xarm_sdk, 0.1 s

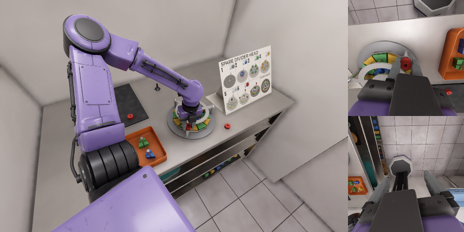R 388 -171 385, 0 0 -100, 0 -100 0, 94. L 407 349 94, 0 0 -100, -91 42 0, 30. Base. Head 52 48. Camera 98 61 628, 41 53 -74, 79 -62 0
right.set_servo_cartesian([387.7, -170.8, 384.9, -179.9, -0.1, 0.1])
right.set_gripper_position(850)
left.set_servo_cartesian([407.3, 349.3, 94.3, 179.9, -0.1, -115.1])
left.set_gripper_position(268)
base.move(0.0, 0.0, 0.0)
head.move(51.9, 48.0)

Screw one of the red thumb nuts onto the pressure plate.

right.set_servo_cartesian([388.0, -170.0, 384.7, -179.9, 0.0, 0.0])
left.set_servo_cartesian([407.6, 350.4, 94.2, 179.9, -0.1, -114.6])
left.set_gripper_position(4)
base.move(0.1, 0.0, 0.0)
